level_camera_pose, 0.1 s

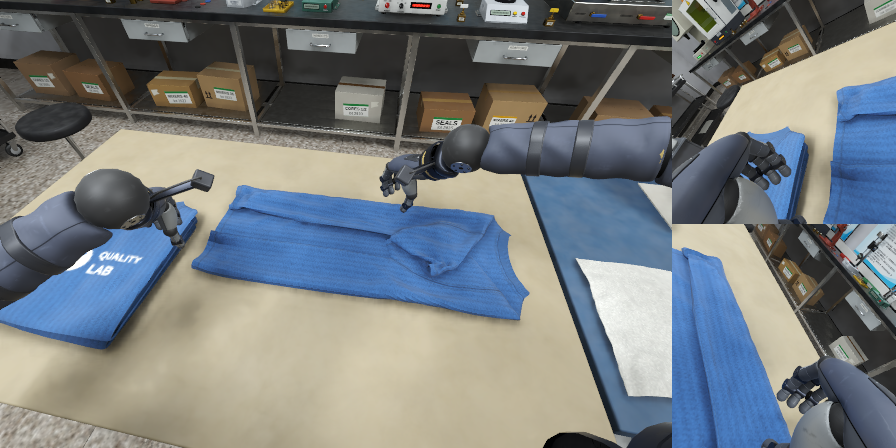R 134 458 478, -2 100 3, -50 -3 86, 42, tips 15 19 124, 21 75 126, 4 76 126, -13 76 122, -28 77 109. L -309 439 367, -2 100 4, 46 5 -89, 42, tips 15 -18 124, 21 -75 125, 4 -75 125, -13 -76 122, -28 -78 109. Base. Head -7 49. Camera 546, 0 75 66, 100 0 0
R534615370498600503450497586042t500500500i500500500m500500500r500500500l500500500 L423610342498600504546505411042t500500500i500500500m500500500r500500500l500500500 B500500500 E500500

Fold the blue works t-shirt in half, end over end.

R533615370498600503450497586042 L428610345498600505542505410042 B500500521
